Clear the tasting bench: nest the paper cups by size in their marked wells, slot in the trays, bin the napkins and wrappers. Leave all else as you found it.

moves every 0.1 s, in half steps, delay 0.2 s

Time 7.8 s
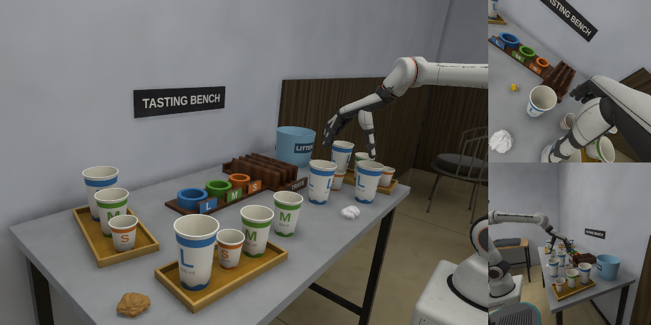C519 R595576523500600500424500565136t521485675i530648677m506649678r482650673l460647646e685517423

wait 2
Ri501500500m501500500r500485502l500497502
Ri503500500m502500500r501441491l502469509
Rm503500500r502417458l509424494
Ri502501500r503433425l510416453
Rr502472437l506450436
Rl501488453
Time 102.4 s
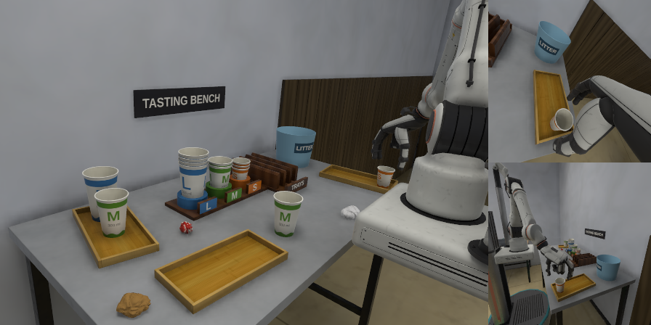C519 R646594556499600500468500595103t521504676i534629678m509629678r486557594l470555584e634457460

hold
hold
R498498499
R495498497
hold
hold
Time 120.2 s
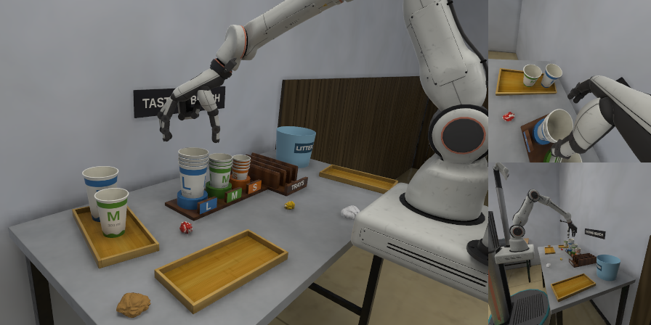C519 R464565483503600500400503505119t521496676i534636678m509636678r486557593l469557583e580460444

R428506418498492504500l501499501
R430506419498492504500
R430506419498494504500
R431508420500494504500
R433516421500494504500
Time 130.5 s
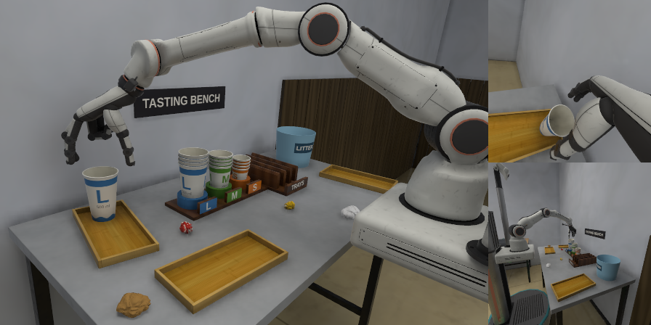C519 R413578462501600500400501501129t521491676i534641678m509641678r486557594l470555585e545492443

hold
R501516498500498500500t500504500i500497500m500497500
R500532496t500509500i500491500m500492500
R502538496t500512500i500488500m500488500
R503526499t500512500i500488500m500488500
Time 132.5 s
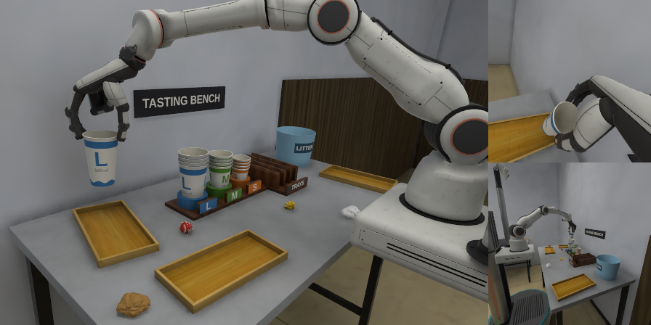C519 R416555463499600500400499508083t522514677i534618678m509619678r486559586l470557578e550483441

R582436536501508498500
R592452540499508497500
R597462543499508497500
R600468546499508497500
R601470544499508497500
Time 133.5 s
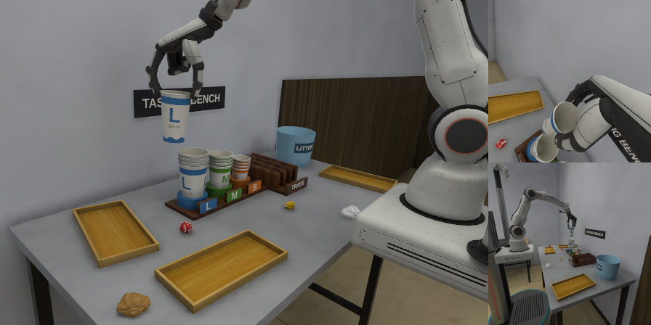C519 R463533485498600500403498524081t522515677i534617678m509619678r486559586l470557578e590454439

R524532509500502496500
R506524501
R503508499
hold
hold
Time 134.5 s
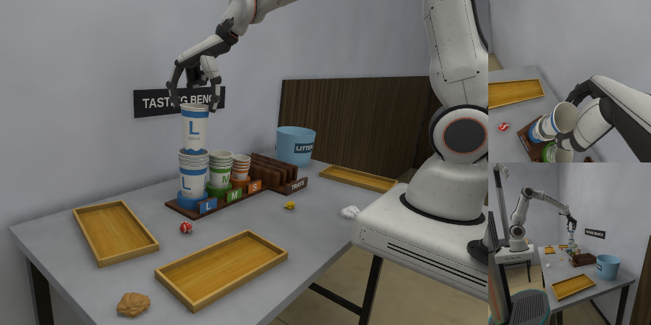C519 R470548489504600501404503526080t522516677i534616678m509618678r486559586l470557578e590454439

R503586499
R503572497
R505556498
R504538500
R504524502502500501500t500504500i499498500m500498499
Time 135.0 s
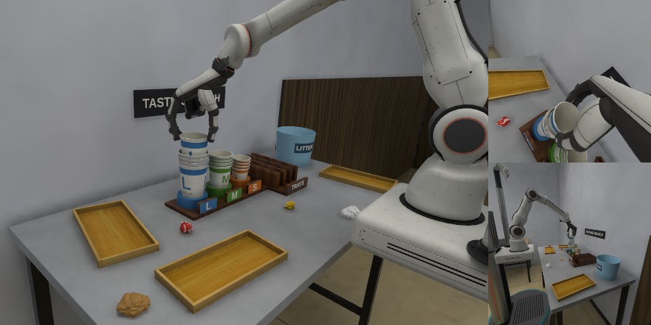C519 R470567488504600501404504526080t522516677i534616678m509618678r486559586l470557578e584458443

R502512501i500497500m500498499
hold
R503498499i500498500m500498500
Rt500504500
Rt500503500
R503500499t500501500i500499500m500499500
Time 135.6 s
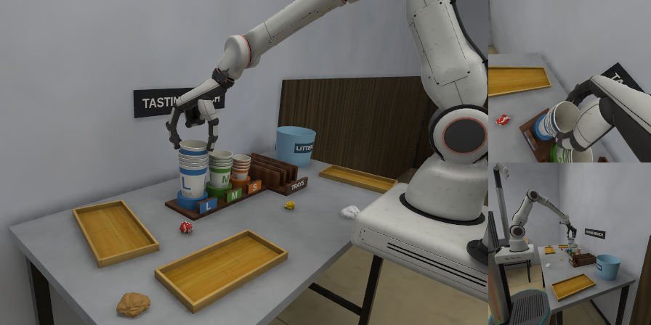C519 R470571489504600501404504526077t522517677i534615678m509616678r486559586l470557578e583458443

R503502499t500499500i500501500m500501500
R503500499t500498500i500502500m500502500
R503492499t500498500i500503500m500503500
R503478495t500497500i500503500m500503500
R500472485499496502500t500494500i500507500m500506500r500500501l500500501
R494492455501484503500t500489500i500511500m500510500r500500503l500500502
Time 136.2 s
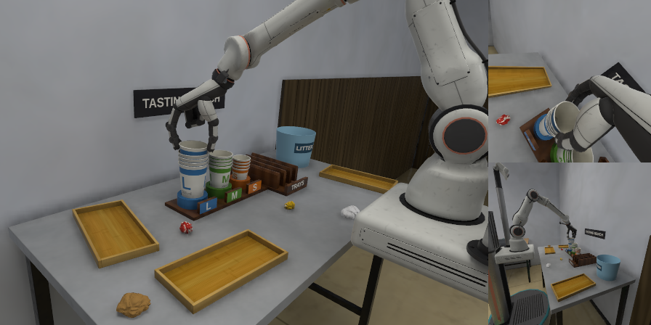C519 R470571488504600501404504526081t521515677i534617678m509619678r486559586l470557578e583458443

R489518429500470504500t500487500i500514500m500513500l500500502
R488538417498462504500m500509500r499500503l500500502
R482546419497462505500r499500503l500500502
R472550427497462505500r500500503l500500502
R461552438496462505500l501500502
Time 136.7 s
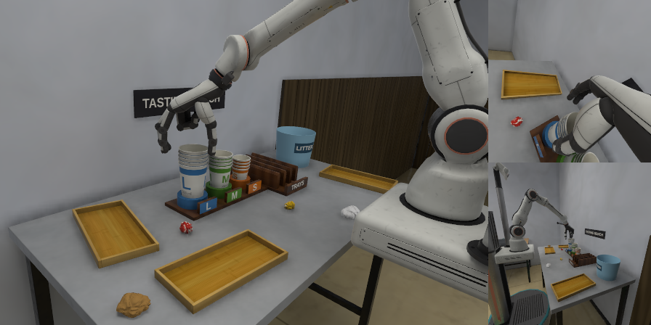C519 R467574473501600502400501503111t521500677i534633678m509633678r486558590l469557581e581458440

R446552451496462505500r500499502
R434550461495462506500l501499501
R429550472495462506500r500499501
R430554481495462506500l500499501
R436562486495464506500
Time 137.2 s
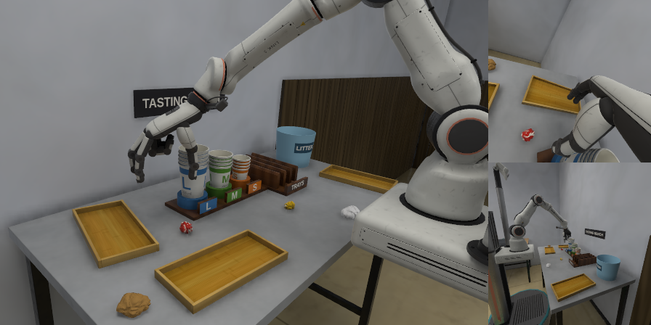C519 R450589458498600500407498464112t521500677i534634678m509634678r486557593l470556584e563471445

R450568490495466506500
R472560494495476506500
R492542498496488505500
R501520503
hold
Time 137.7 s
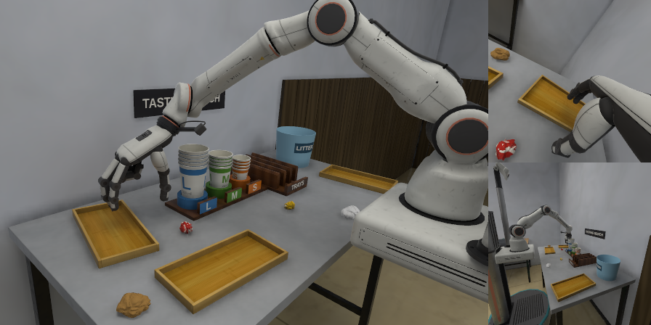C519 R439604454496600496419495442112t521500677i534634678m509634678r486557594l469556584e549489450

hold
hold
R502506501t500505500i500495500m500494500
R503514499t500510500i500490500m500489500
R503516499t500511500i500489500m500488500
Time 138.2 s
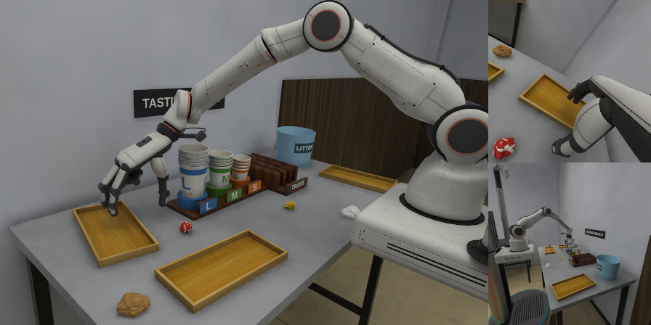C519 R439606455495600496419493441112t521500677i534633678m509633678r486557594l469556584e548490451

R502512501t500510500i500489500m500488500
R502512501499498502500t500510500i500489500m500488500
R504514500t500509500i500489500m500488500
R504512500t500509500i500488500m500488500
R502510501t500509500i500488500m500488500
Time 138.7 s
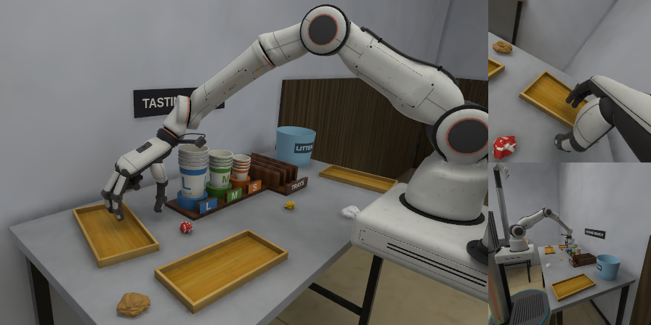C519 R439611455495600495420493441076t521516677i534615678m509613678r486557594l469556584e547493452

R502508501t500510500i500487500m500488500
R502508501t500510500i500487500m500488500
R503508499t500510500i500488500m500494500
R503506499t500511500i500494500m500495500
R503504499t500507500m500499500
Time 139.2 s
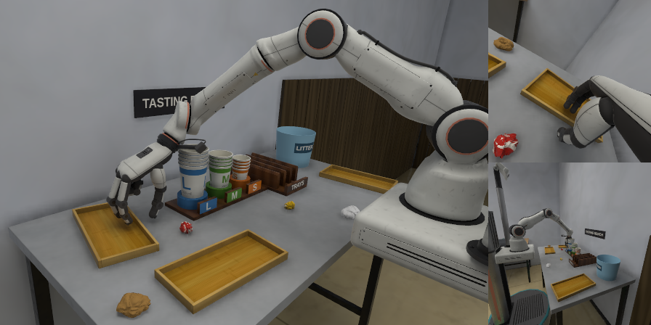C519 R439614455494600495420493441041t522531677i534594678m509594678r486557594l469556584e546495452

R502502501t500508498i499495498m500493498r500500499l501500499
Rt500502500i500499500m500498500r500500501l501500500
Rt500503500i500498500m500499500r499500500
Rt501512497i499495499m500496499r500500497l500500498
Rt500501500i499500500m500499500r500500499l500500501
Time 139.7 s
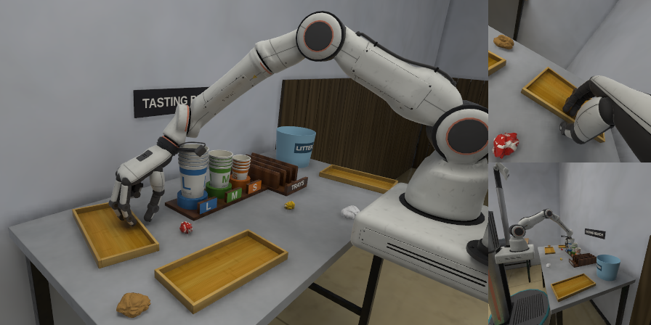C519 R439615455494600495420493441025t522542677i534588678m509589678r486557594l470555584e546495452

Rt499499501i500499501m500499501r500500501l500500501
Rt499499502i501498501m500497501
Rt500503500i501495500
Rt500505500i500494500m500495500
Rt500505500i500494500m500495500
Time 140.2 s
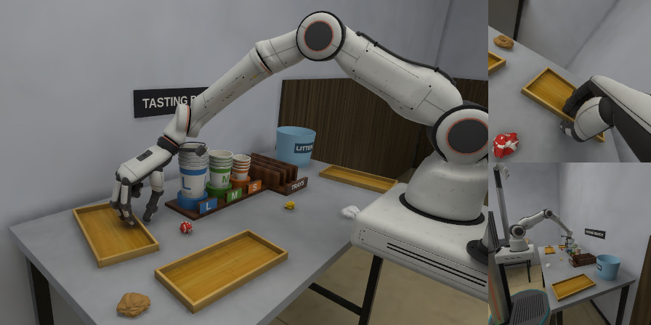C519 R439615455494600495420493441016t521547677i534584678m509585678r486557594l469556585e546495452

Rt500504500i500500499m500495500
Rt500505500m500494500
Rt500505500i500502500m500499500
Rt499500500m500498499
Rt501512495i499494498m499492496r500500498l501500498
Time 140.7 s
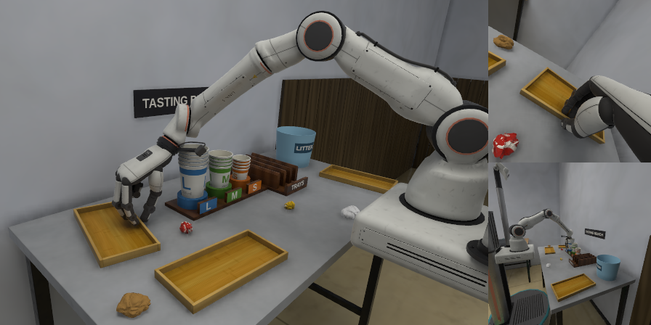C519 R439615455494600495420493441006t522553677i534582678m509579679r486557594l469556585e546495452

Rt502525490i497488495m499486493r500500496l501501496
Rt504534485i497485493m498482490r500500496
R502494501t504532486i497487495r500500496l501501496
R502480501500504500500m499482491r500500496l501501497
R502462501500508500500r500501496l501501497
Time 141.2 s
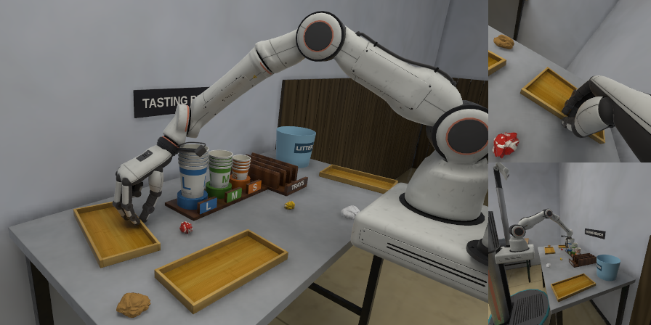C519 R439615455494600495420493441001t521556676i533578676m508578678r486557590l470556581e546495452

R503440499502520501500r500501496l500501497
R503424499500530500500
R503412499500536500500t503530487i498486494m496481490r500501496l500501497
R503410499500538500500
R503412497502536501500i498486495m498481490r500501497l500501497
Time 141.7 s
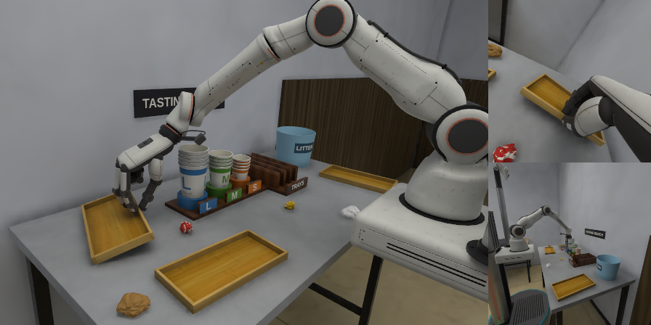C519 R439602455494600496411493455001t523557675i533580677m511579679r486558584l469558576e553482448

R503416499503536499500t503524489m500490494r499502498
R503418499501536498500t498492504i501504502m501504503r500498513l501496511
R501418498501534498500t498495503i501499501m501503503l501496512
R504422500503532499500t498496503i500498501r500499510
R507426503503530499500i500496500
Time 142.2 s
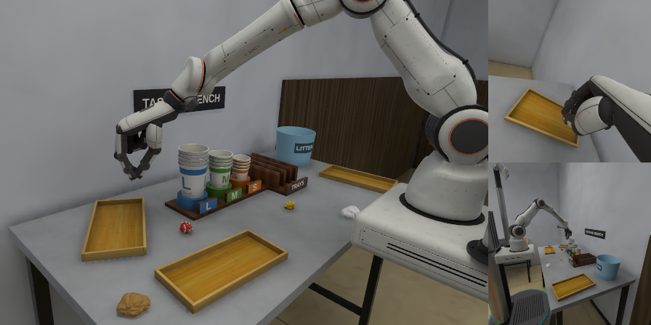C519 R439577455493600498401493492000t523561675i534578678m508572677r486556592l470555583e565468440

R512432508503530499500t499501499i499499499m500499499r500501499l500500499
R509458509503518499500t499503499i499498499r500501496l501501497
Rr500500496l501501496
R502502501501500498500m500499500r500500496l501501496
Rr500501496l500501497
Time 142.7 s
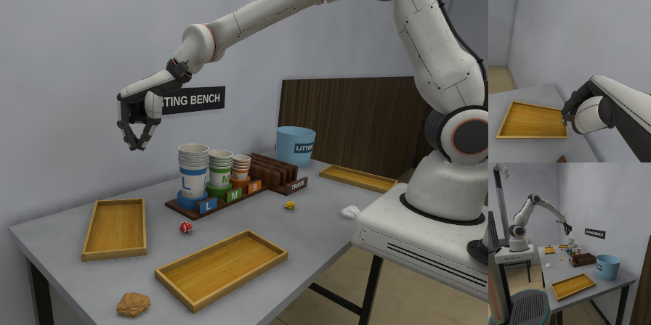C519 R440563456492600500401492512000t523560676i533576678m509573677r486558591l470556582e572463436

hold
Rl500500499
R505510498499496502500t499499500i500501500m500502500r499500500l500499500
R507528494500492504500t499491500i500507500m500509500r500500503l500500502
R510542493500488504500t499485500i501510500m500514500r500501505l501499506
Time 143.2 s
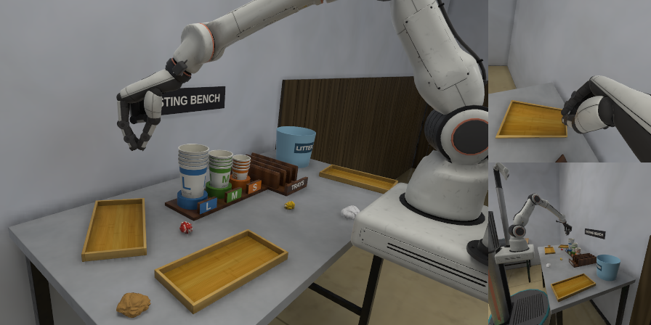C519 R440564456493600501401493512000t523560676i533576678m509573678r486558587l470557579e571463436

R510546492499486506500t499486500i500511500m500513500
R510546492499484506500r500500503l500500502
R513548491501484507500l500500501
R510546492498486508500r500499501
R510548492498486508500r500499501
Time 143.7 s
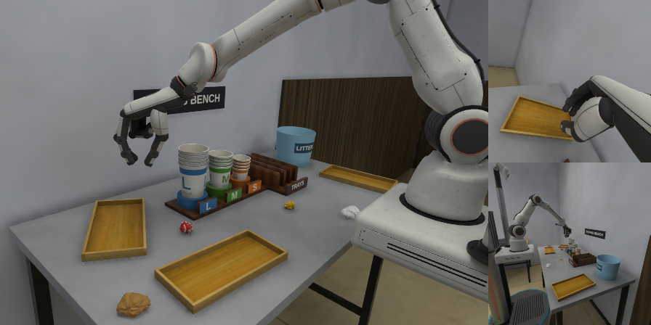C519 R442576454488599500401488499022t521545676i533589678m509589678r486559592l470556584e569465438

R510548492499486506500
R510546492499486506500
R511554490498484508500
R511564490498480510500
R513574491498476510500
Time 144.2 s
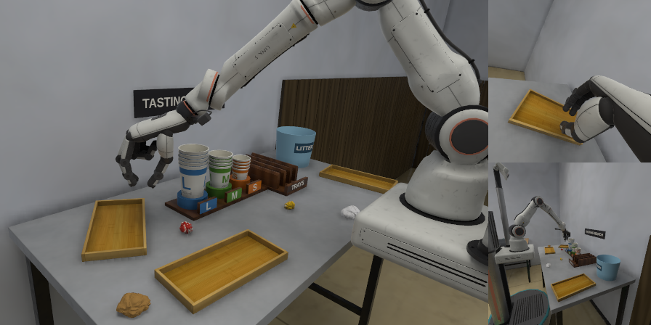C519 R444591451482598497403481484023t521544676i533589678m509589678r486558593l470556585e564469441

R510564493497482507500
R507544494497490505500
R505522498
R504506500
hold
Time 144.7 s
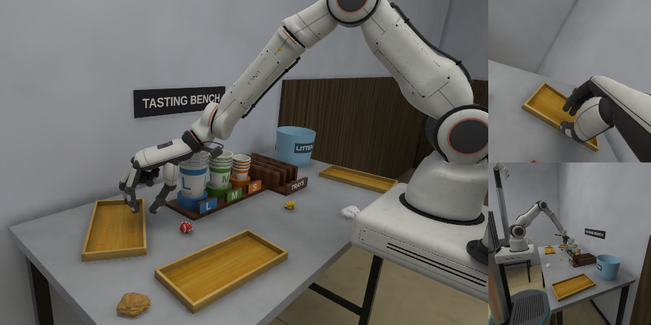C519 R445605449477597493407476471023t521544676i533589678m509589678r486558593l470556585e557477445

hold
hold
R504514502
R505530503
R505536503
R504530502
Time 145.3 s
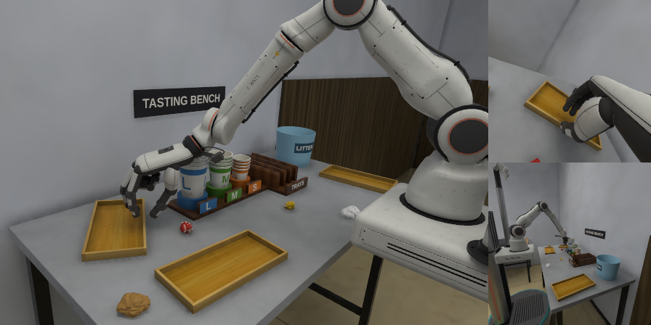C519 R445609449477597493407476472023t521544676i533589678m509589678r486558593l470556585e555479446

R504522502
R504516500
R503506499
hold
R502498501
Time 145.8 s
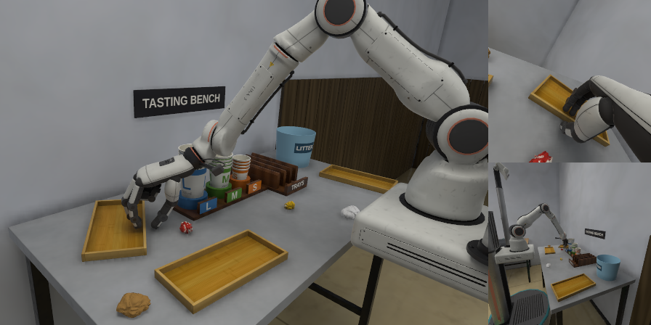C519 R446615449477597493407476472023t521544676i533589678m509589678r486558593l470556585e553482447

hold
Rt500502500i500498500m500498500
Rt500504500i500496500m500496500
Rm500496500
Rt500504500i500496500m500496500
Rt500503500i500496500m500496500
Rt500503500i500496500m500499500
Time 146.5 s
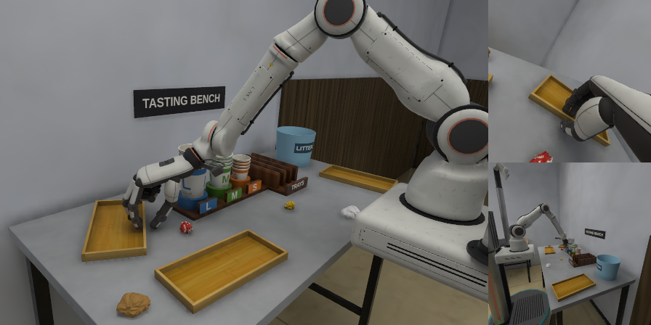C519 R445615449477597493407476472015t521548676i533585678m509585678r486558593l470556585e553483447

Rt500503500i500501500m500501500
Rt500503500
Rt500503500
Rt500503500
Rt500503500
Rt500503500
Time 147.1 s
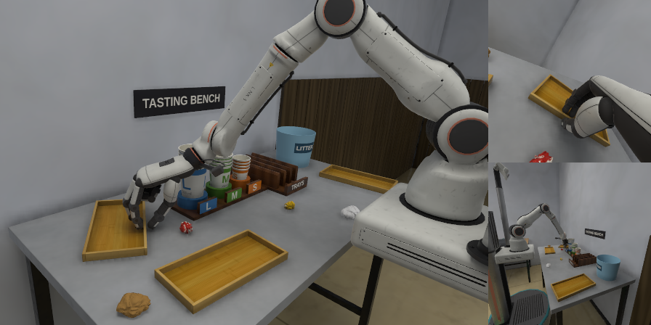C519 R445615449477597493407476472010t522554676i533585678m509585678r486558593l470556585e553483447

Rt500503500
Rt499503500
Rt499499500
Rt500507497i499496499m500496498r500500499l500500499
Rt502520492i498490497m499490496r500500496l501500496
Rt504531486i498484494m499484493
R503494499t504531486i498484494m499484493r500500496l501501496
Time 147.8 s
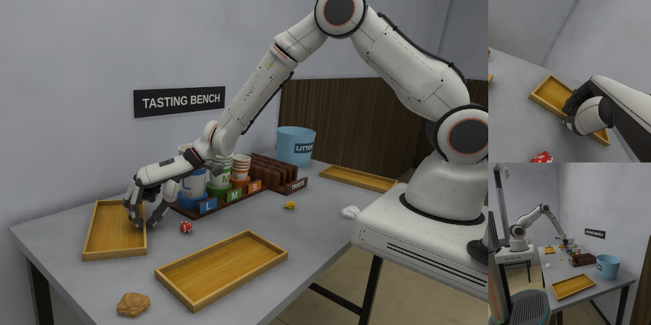C519 R445616449477597493407476472002t521559675i533583678m509583677r486558592l470556583e553483447

R503480499m499485493r499500496l501501496
R502462501r499500496
R502430501500502500500r500501496l500501497
R502406501501504498500r500501496l500501497
R501388498500506496500
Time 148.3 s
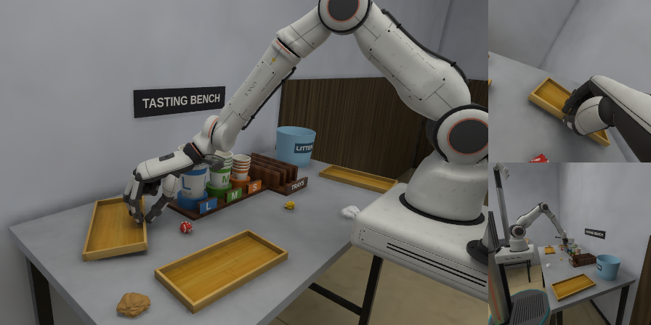C519 R445608449477597493407476472000t521560675i534582677m509582677r486558585l470557577e556478446

R501390498501506494500r500501496l500501497
R500394500502508492500
R500396500502512492500t500492504i500500502m500500503r500499512l501497510
R502404501501514489500
R503412503501514489500i500498501m500499502
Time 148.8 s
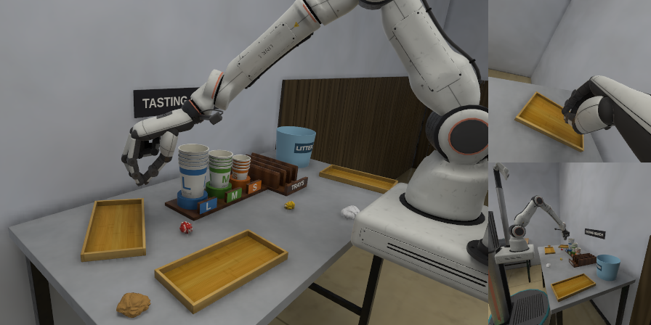C519 R445577449482598496404481481000t522564675i533579678m509577677r486557588l470556580e570465440

R505414513501514489500i500495500m500496500
R511422525501516487500t500502499i500498499m500498499
R510454522t501517494i498492497m500492496r500500497l500501498
R507486510502504496500t503530487i497487494m499487493r500500496l501500496
Rt503526489i497488495m499488494r500500496l501501496
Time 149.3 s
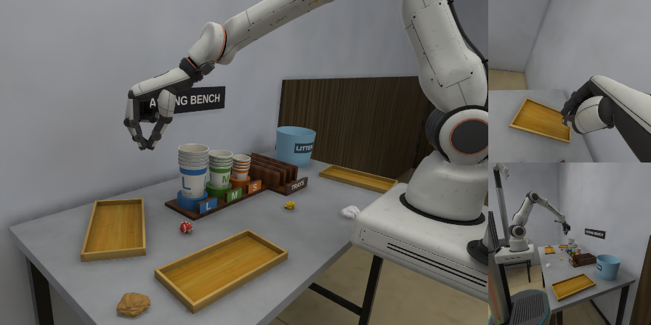C519 R447560453489599498401489492000t522562676i533575677m509575677r486557593l470555584e578460437

R503500499t502517493i498492497m499492496r500500496l501501496
Rt501509496i499496498m499497498r500500496l501501496
Rt500503499i500499500m499499500l500500498
R504508500499498502500t500499499i501502500m500502500r499500499
R503522497t500489501i501508501m500509501r500500503l501500502
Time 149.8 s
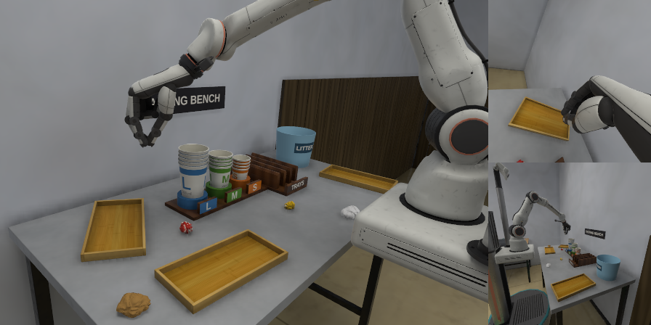C519 R447560453490599498401490492000t521563675i534576678m508575677r486557586l470556578e577460437

R502548496500494504500t499482501i501512500m500514501l500499502
R499568493500488509500t499483501i500512500m500513501r500500503l500499502
R502584492500488509500i500507500r499500503l500499502
R501586494498488508500m500502500r499500503l500500502
R502590492498488510500r500500503l500500503
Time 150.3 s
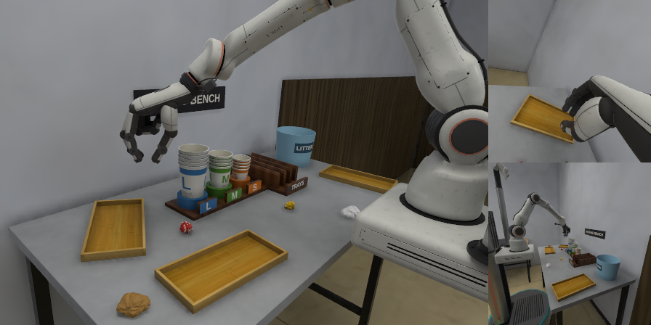C519 R446575452486599497402485485024t521544676i534590678m508590678r486557590l470555581e572463439

R501594494498488510500t501500501i499499500m501499500r500500503
R501590494498488510500l501500502
R501586494498488510500
R500566496498492508500
R501544498499496506500
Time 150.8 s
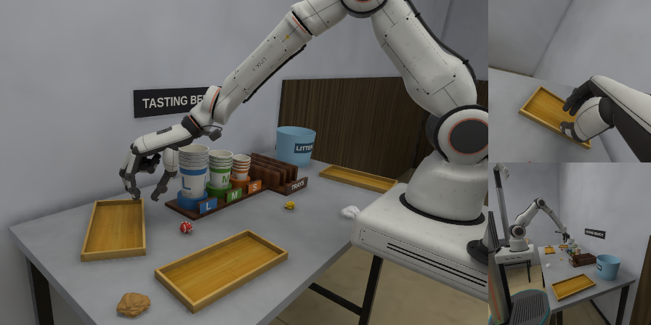C519 R445599449479598494406478473024t521543677i533589678m509589678r486557594l470555584e560474444

R503520499
hold
R502498501
hold
hold
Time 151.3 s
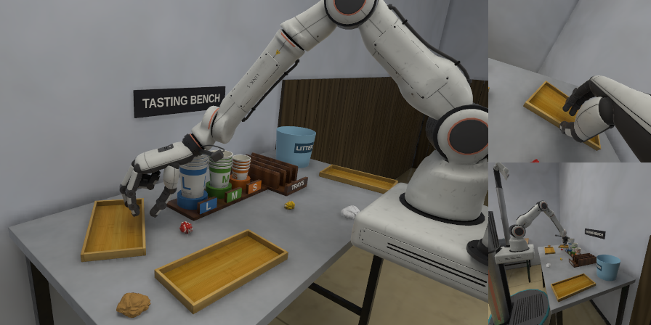C519 R445606449477597493407476472024t521543677i533589678m509589678r486557594l470555584e557477445

R502510501
R504528500
R504538500
R504536502
R502528501
R504520500
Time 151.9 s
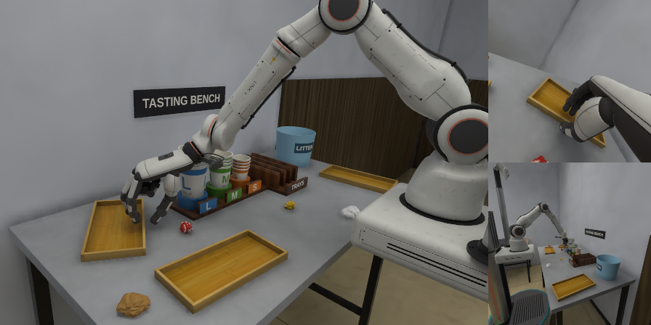C519 R445613449477597493407476472024t521543677i533589678m509589678r486557594l470555584e554481447

R503510499
hold
hold
R503502499t500504500i500497500m500495500
Rt500505500i500496500m500494500
R503500499t500505500i500495500m500494500
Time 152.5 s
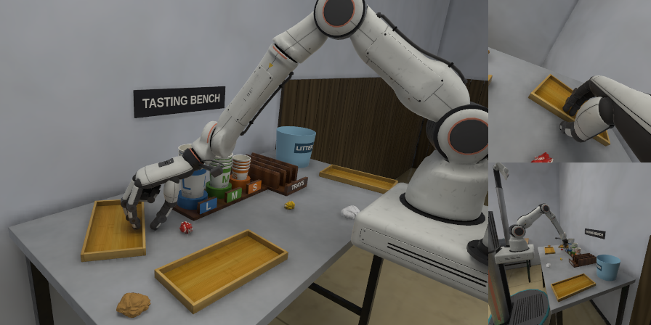C519 R445616449477597493407476472024t522544677i533589678m509589678r486557594l470555584e552483447

Rt500505500i500495500m500494500
Rt500505500i500495500m500499499
Rt500505500i500495500
R504498502t500505500i500495500
Rt500505500i500500499
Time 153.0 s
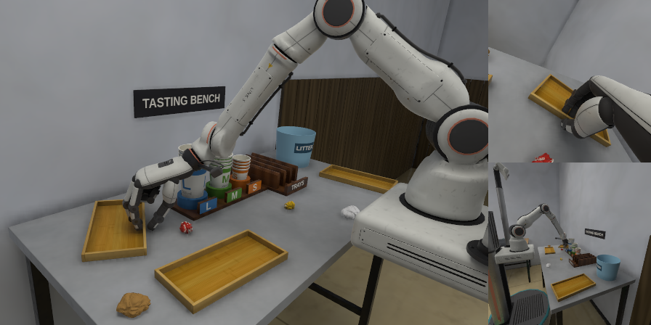C519 R445616449477597493407476472008t522552677i534582678m509582678r486557594l470555584e552483447

Rt500501499i500498499
Rt501513495i498491497m499494498r500500498l500501499
Rt502525490i497484495m499488495r500500496l500500496
Rt503534485i496481493m499485493r500500496l501501496
Rr500500496l501501496
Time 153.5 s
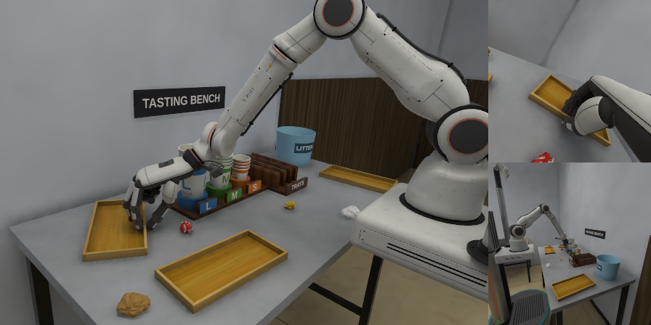C519 R445616449477597493407476472003t522556676i534580678m509581677r486557593l470556583e552483447

Rt504533485i496481492m499486493r500500496l501501496
Rr500501496
Rr500501496l500501497
Rr500501496l500501497
R503494499
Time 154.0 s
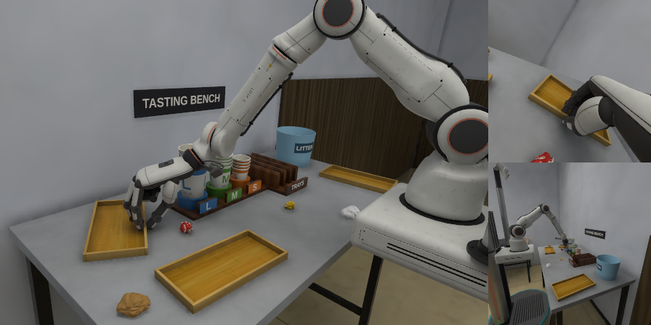C519 R445616449477597493407476472001t522557676i534579678m509580677r486557586l470557577e552483447

Rr500501496l500501497
hold
hold
R502492501r499502499l500501499
R502488501
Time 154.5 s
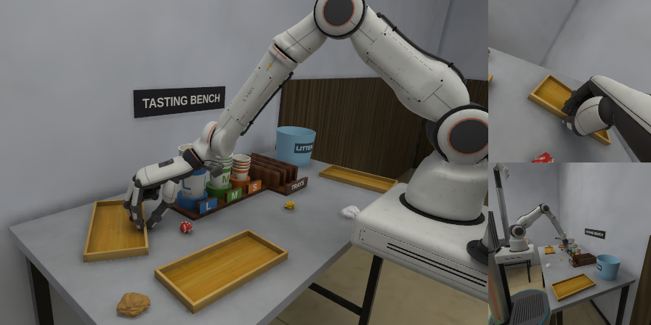C519 R445616449477597493407476472001t522557676i534579678m509580677r486558580l469559573e552483447

R502482501
R502478501
R502474501
R502474501
R503476499
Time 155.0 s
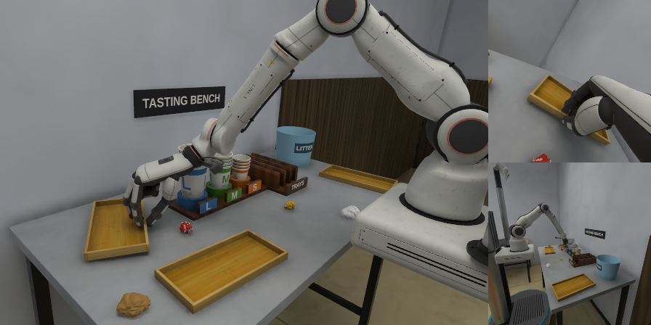C519 R445613449477597493407476472001t522558676i534579678m509581677r486560580l469560572e554481446

R503478499
hold
R502494501
hold
hold
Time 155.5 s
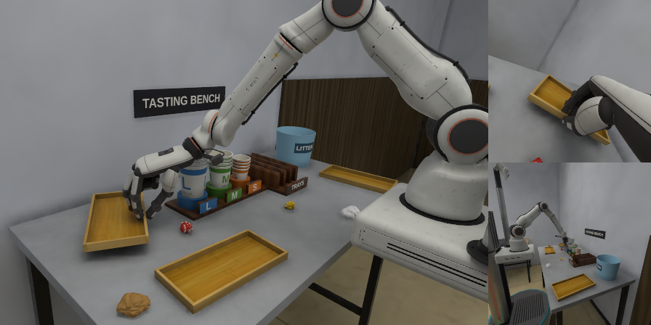C519 R445608449477597493407476472001t522558676i534579678m509581677r486560580l469560572e556479446

R503488499
R503476499
R502458501
R502444501
R502422501500502500500
